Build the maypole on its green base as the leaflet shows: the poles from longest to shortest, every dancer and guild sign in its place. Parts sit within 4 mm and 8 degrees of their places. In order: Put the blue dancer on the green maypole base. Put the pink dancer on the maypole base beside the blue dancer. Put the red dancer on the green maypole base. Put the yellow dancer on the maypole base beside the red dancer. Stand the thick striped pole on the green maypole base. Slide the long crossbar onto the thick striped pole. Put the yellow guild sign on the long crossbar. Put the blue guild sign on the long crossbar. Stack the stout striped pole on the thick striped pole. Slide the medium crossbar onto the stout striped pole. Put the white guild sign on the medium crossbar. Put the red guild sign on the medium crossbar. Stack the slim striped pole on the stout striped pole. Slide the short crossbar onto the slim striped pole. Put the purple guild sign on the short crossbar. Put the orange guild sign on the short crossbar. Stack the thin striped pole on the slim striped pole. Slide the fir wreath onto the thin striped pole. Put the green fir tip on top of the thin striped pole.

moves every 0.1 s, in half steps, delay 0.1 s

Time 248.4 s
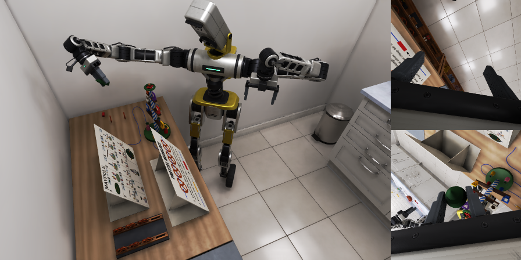C545 R393667498558574466439567542036e399664564 L572676475500600500596500473110e636648495

L503500500 B500500546
R503500497 B500500544
B500500530
hold
R495500503 L497500499
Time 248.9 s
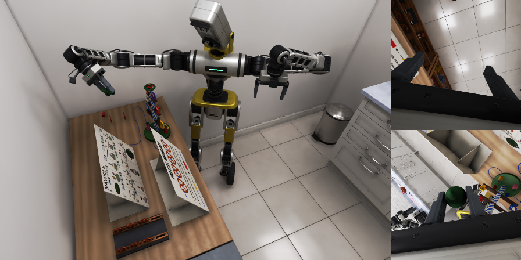C545 R404667479562574474433567534036e400664547 L584676481499600500599500486110e644648509

R497500502
hold
hold
hold
hold
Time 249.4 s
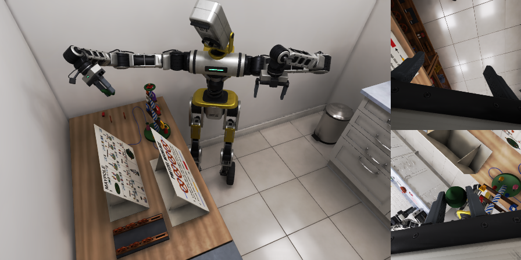C545 R403667480562574474434567534036e400664548 L583676481500600500599500486110e644648508

hold
R499504503498496501500
R498514511495490503500
R493526522490482507500
R492536532487474509500
R492540539483468511500
R493538543482468512500
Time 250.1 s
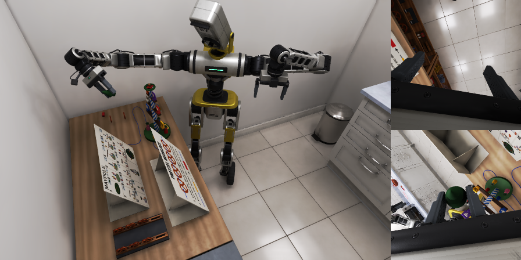C545 R402674485561576477426565517036e399667554 L583676481500600500599500486110e644648508

R493536550476464511500
R495536558472458512500
R499532563469454508500
R503524563468454507500e507504560
R507514560469456504500e509488561 Le498498501
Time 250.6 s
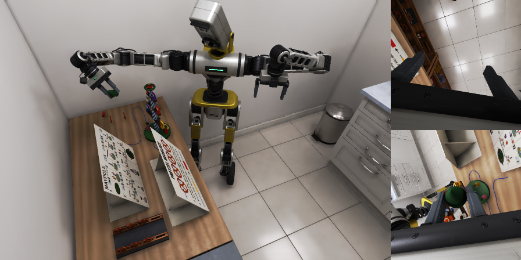C545 R401683500562576481422557473036e399670570 L583676481500600500599500486110e644648508

R509506554472460502500e512474554
R513500552471458500500e513468552
R514496546473462499500e511464538
R510498534482472498500e508474523
R509498521489480498500e505484511
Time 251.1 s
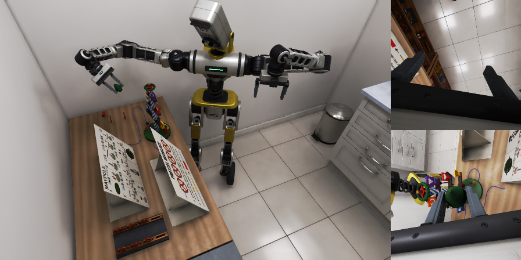C545 R403684512567573484435546439036e402665580 L583676481500600500599500486110e644648509

R505498511494488499500
hold
hold
R500500500500500500500
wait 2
R501500502498498501500
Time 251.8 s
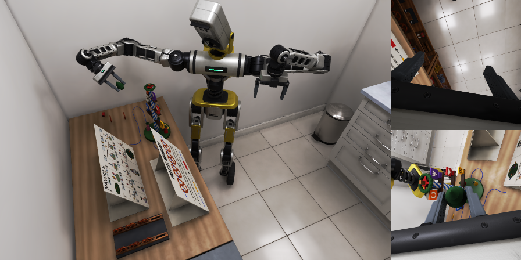C545 R404684515569571487442543430036e403663582 L583676481500600500599500486110e644648509

R503498508497492502500
R508496516494484502500e503482505
R516494523491474504500e508472512
R522492529486464507500e511464512
R527488530482456505500e514458514
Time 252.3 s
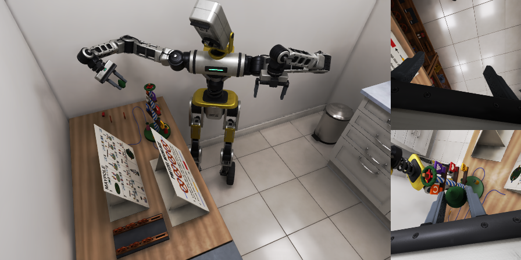C545 R407683519568573493452537420036e403660583 L583676481500600500599500486110e644648509

R533484531481450503500e518450512
R537484531478446503500e523438509
R542484527477442501500e525436505
R544484523477442498500e526438499
R544486519478444496500e527440494
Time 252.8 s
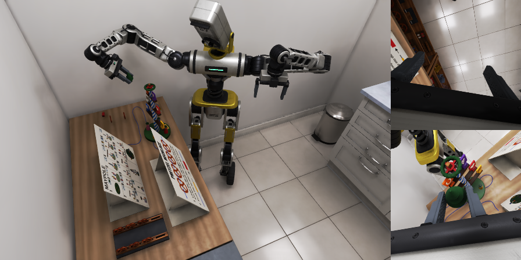C545 R416679527565575511496518402036e409645586 L583676481500600500599500486110e644648509

R542488516481448493500e527446489
R537490512484454494500e523452487
R532494508487462494500e520462487
R525496505491470494500e514472488
R515498504495482496500e509484492
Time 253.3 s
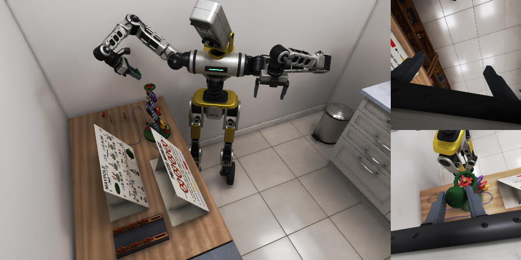C545 R426677530561575527538502408036e415632584 L583676481500600500599500486110e644648509

R506500501498492497500e505492497
hold
R500500500500500500500
hold
hold
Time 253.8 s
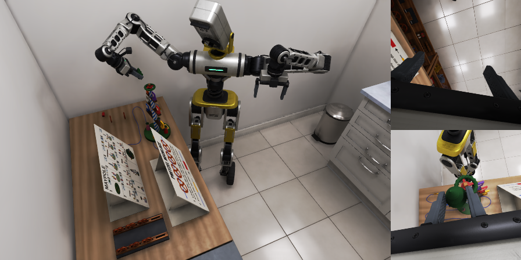C545 R428676530560574529544500410036e416629583 L583676481500600500599500486110e644648509

R514504500
R535512498
R548520497
R550524496
R534526497500500500500e503496501
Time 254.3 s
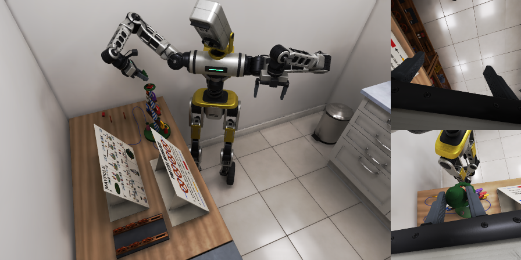C545 R436680530560574530544500410036e417629584 L583676481500600500599500486110e644648509

R516530499
R504526499
R500516500
R500510500
R500510500
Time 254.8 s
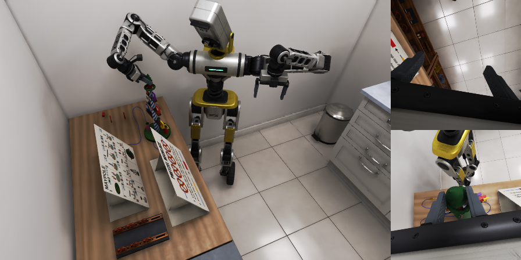C545 R439685530560574530544500410036e416630583 L583676481500600500599500486110e644648509

R500508500
hold
hold
R500508500
R500514500
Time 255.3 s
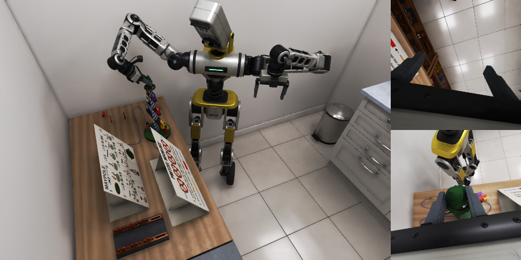C545 R439687530560574529544501410036e416631583 L583676481500600500599500486110e644648509

R500514500
R500508500500500500515
hold
hold
hold
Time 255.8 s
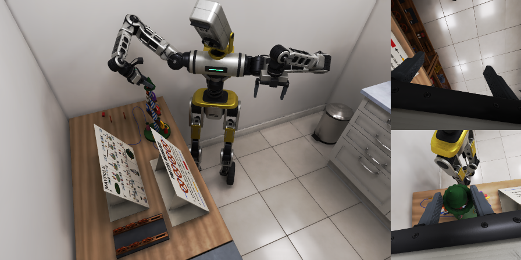C545 R439689530560574530544500410051e415631583 L583676481500600500599500486110e644648509

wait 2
R486484493
R472466487e501492490
R463454481
R457452478499500503500
R442460474495500511500
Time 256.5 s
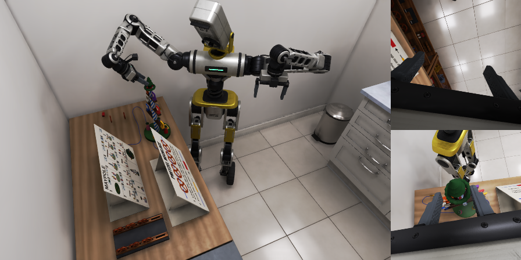C545 R431681526560575529544501410051e415630580 L583676481500600500599500486110e644648509

R427474469491500518500e498494475
R423494467488500525500e499494477
R424510469487500530500e499496484
R427518469485500532500e498498489
R428518471483500533500e497500492
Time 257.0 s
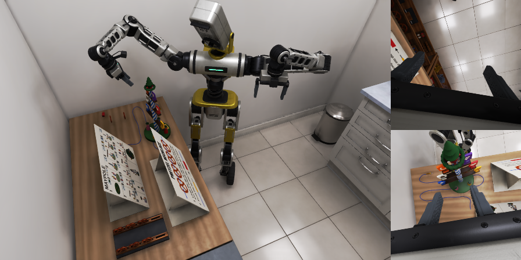C545 R412679518541589520543500410051e414630574 L583676481500600500599500486110e644648509

R425518470483500533500e498500494
R428516471485500532500
R440514475489500527500
R453510481490500521500
R473506489493500512500
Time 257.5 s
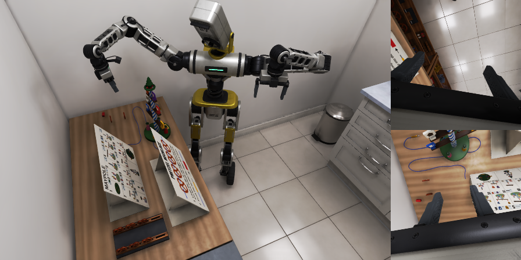C545 R396683511519598510543501410051e413630573 L583676481500600500599500486110e644648509

hold
hold
hold
hold
hold
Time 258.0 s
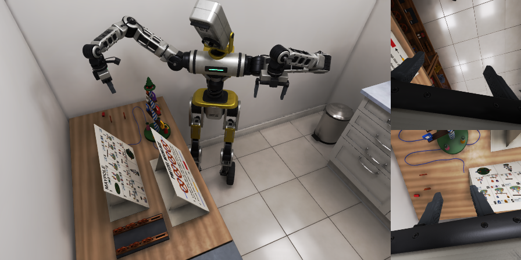C545 R394683510516598507543500410051e413630573 L583676481500600500599500486110e644648509

hold
hold
hold
hold
hold
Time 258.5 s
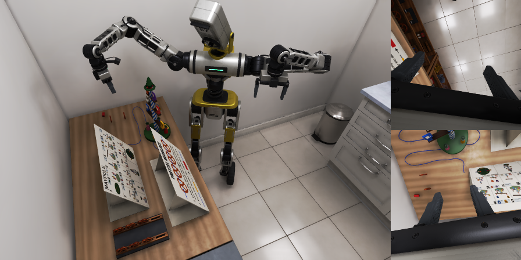C545 R394683510516598507543500410051e413630573 L583676481500600500599500486110e644648509

done
